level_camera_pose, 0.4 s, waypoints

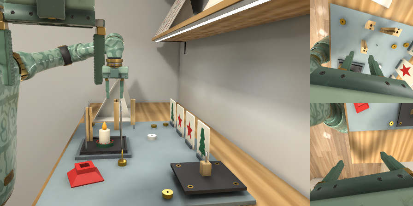R -145 30 359, -1 100 1, 94 1 33, 110. L -165 159 1007, 0 100 -1, 99 1 15, 43. Base. Camera 322, 0 18 98, 100 -2 0
R464507340499600501594501533110 L459540502500600499599501515043 B500500500

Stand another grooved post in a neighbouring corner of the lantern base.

L460542505500600500599500515043
